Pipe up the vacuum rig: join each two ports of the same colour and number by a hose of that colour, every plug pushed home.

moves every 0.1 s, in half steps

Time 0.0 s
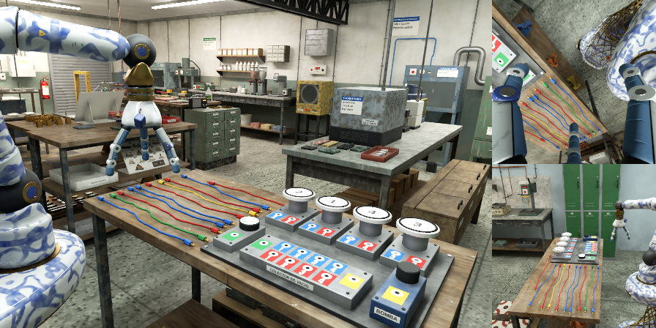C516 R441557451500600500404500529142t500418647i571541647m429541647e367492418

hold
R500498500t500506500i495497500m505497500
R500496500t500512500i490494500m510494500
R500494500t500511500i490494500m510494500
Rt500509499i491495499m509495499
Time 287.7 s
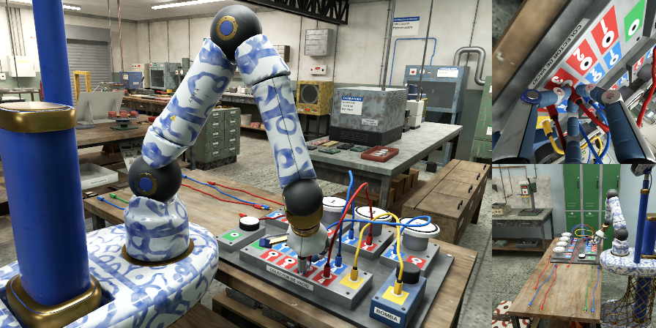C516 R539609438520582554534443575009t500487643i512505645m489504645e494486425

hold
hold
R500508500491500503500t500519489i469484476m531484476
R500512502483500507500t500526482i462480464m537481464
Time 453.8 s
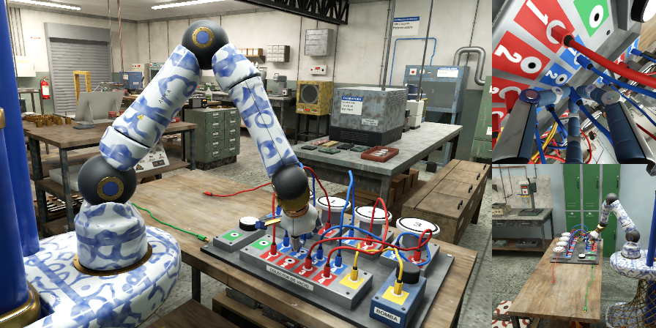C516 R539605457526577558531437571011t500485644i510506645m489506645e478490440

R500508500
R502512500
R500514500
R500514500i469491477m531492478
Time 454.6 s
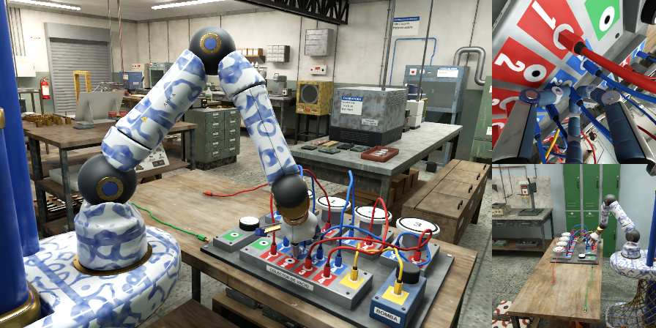C516 R539609458526577558531437571011t500485644i510507645m489507645e482493441

Rm530492479
R500502500t500505498
Rm531492478
R500502500498500502500t500509496i463487468m536487469
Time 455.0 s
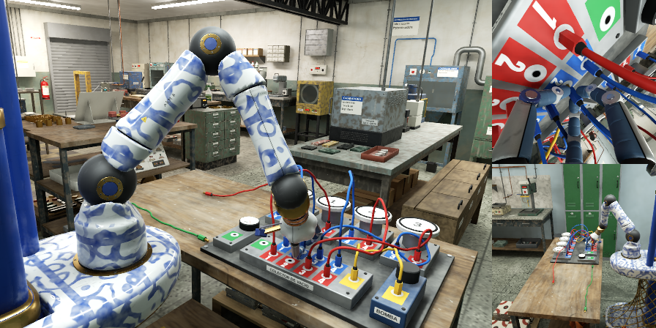C516 R539609457526577558531437571011t500485644i510507645m489507645e482493441

R500506502489500506500t500517491i458482457m541482458
R499512504480500511500t500518490i458482455m542482456
R501514504474500512500i458482455
R501516504472500512500i458482456m541483460
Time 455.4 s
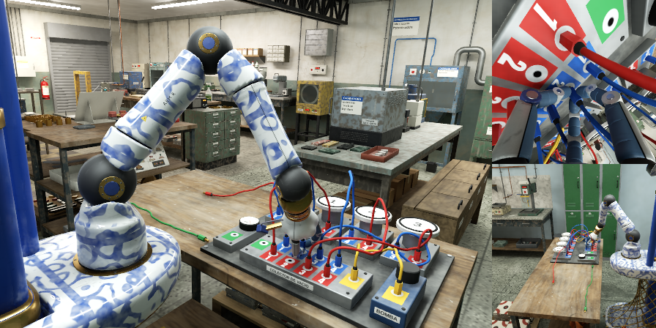C516 R539611458521585549534447578009t500487643i510507644m490507644e480493444

R500516502469500513500i460483460m540484462
R500520502472500512500
R500524502483500507500t500523483i464477464m535477465
R498526500491500505500
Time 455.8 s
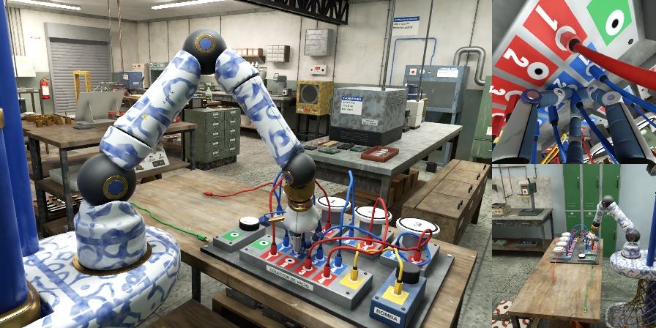C516 R539612458515593534537463585008t500489642i509508644m491509644e477493451

hold
R500520500t500521485
hold
hold
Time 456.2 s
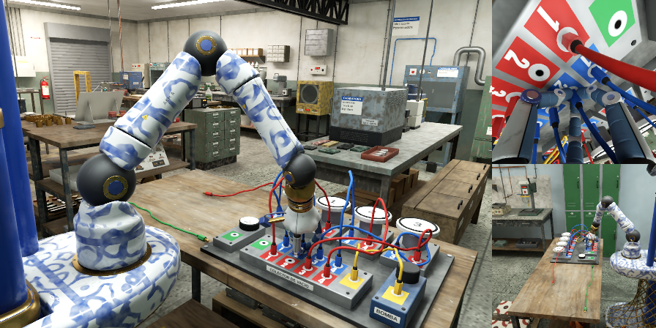C516 R539613458514593533537464586007t500489641i509508644m491508644e477494452

R498510498t500511494i479487486m521487486
R497500495t500500501i499500500m501500500
R497494495t500499500i500501500m500501500
R498492498t500499499i500500499m500500499
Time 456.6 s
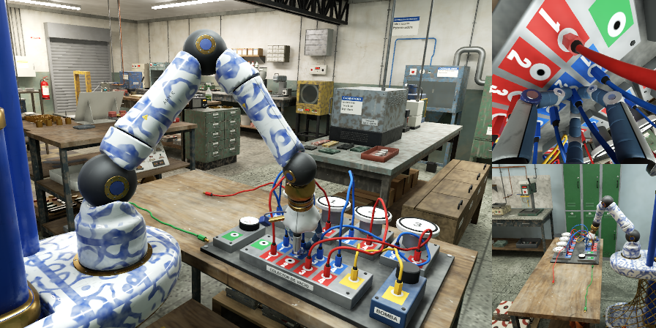C516 R539612457514594532537465586011t500488642i511509645m489510645e476493452

R500490500t500499499i500499499m500499499e493498505
R498486498e491496505
R497478495
R498472489502500502500m502499499
